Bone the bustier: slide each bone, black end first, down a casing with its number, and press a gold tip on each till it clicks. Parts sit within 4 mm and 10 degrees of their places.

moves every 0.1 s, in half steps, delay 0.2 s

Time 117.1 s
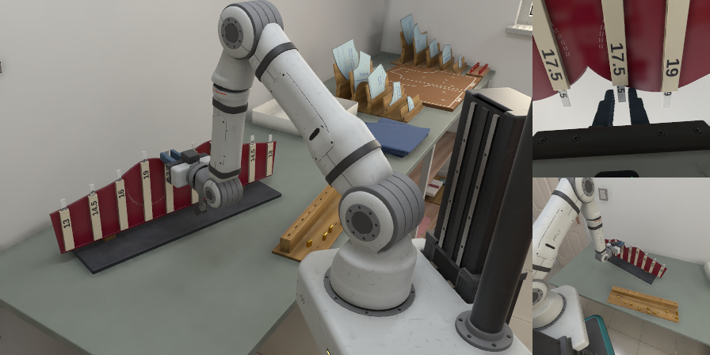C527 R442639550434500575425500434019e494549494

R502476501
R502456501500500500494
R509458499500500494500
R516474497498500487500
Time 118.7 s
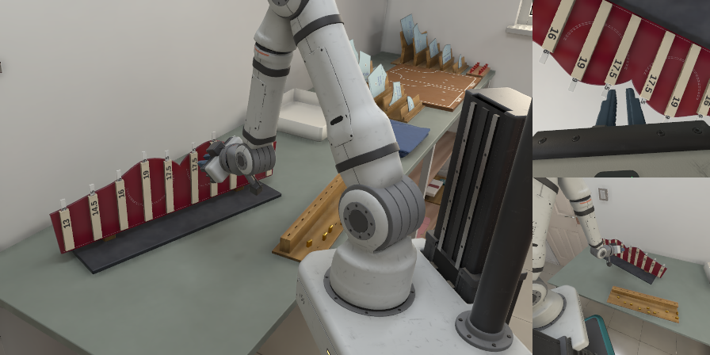C527 R467642545445544571446546430013e515528484

R553524487494490464500
R553524487494488464500
R555524488494486464500
R555524488493486466500
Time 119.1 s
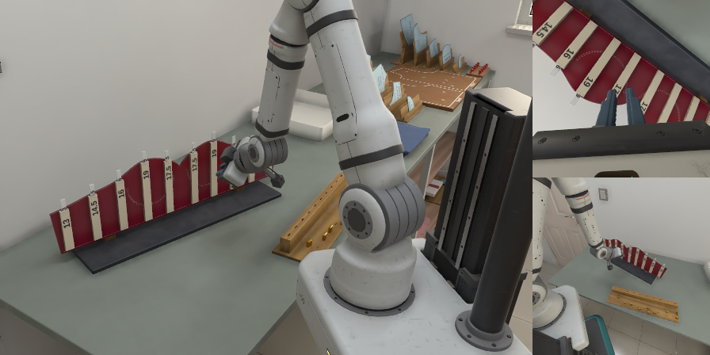C527 R479647542454560566466556425013e521524481

R556524486491486465500
R556524486491484467500
R556524486488484468500
R559526485486484467500
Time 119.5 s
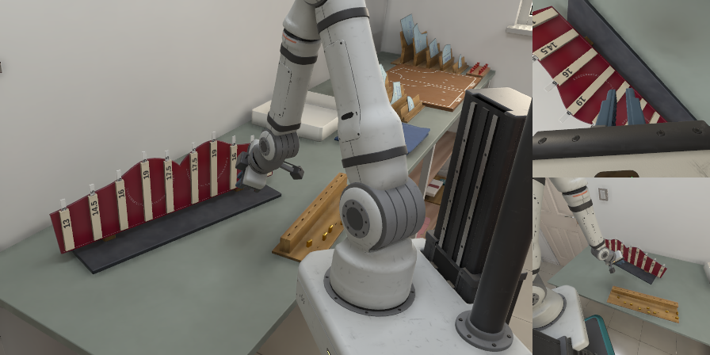C527 R491652539465574558489558419013e527522480

R557524484486482469500
R559524485486480469500
R559524485485480471500
R559524485482480474500
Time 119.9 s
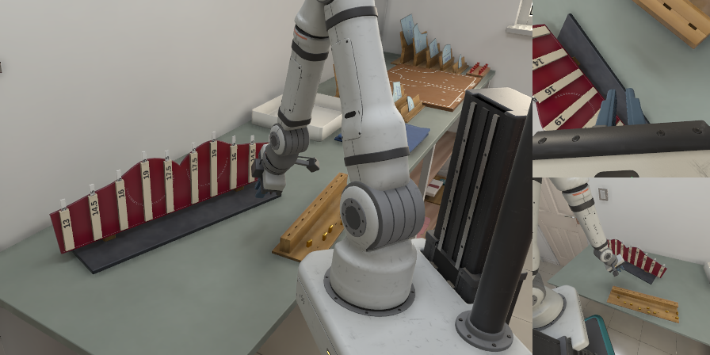C527 R503658536476586546513549414013e531521480

R559524483479480475500
R561524484479478475500
R561522484476478477500
R559522483475478480500
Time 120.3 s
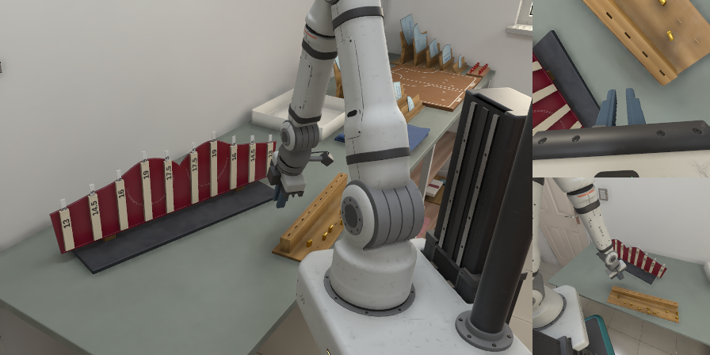C527 R515663532487594530534533412013e535521483

R559522483473478486500
R559522483472478488500
R550518486476482489500
R534512489484488492500
